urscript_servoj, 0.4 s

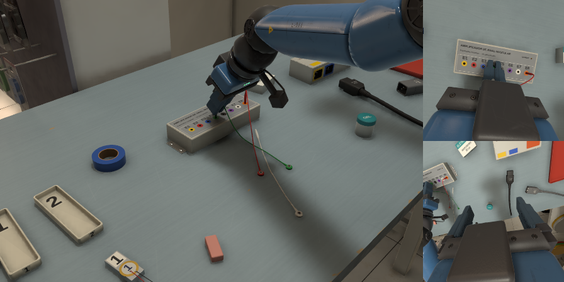R joints -10 29 85 0 -114 10, 586 -124 285, 0 0 -100, 0 -100 0, 94. L joints -8 15 60 -12 -44 22, 620 172 66, 54 7 -84, 12 -99 0, 4. Torso joints 831. Camera 21 612 486, 67 -48 -56, -58 -81 0
servoj([-0.1789, 0.5046, 1.4768, -0.0001, -1.9816, 0.1782]) # right
rq_move(0) # right
servoj([-0.1402, 0.2558, 1.0490, -0.2095, -0.7595, 0.3768]) # left
rq_move(244) # left
set_torso([0.831])

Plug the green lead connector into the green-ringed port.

servoj([-0.1787, 0.5078, 1.4696, 0.0000, -1.9788, 0.1781]) # right
servoj([-0.1402, 0.2721, 0.9963, -0.2168, -0.7255, 0.3873]) # left
rq_move(255) # left
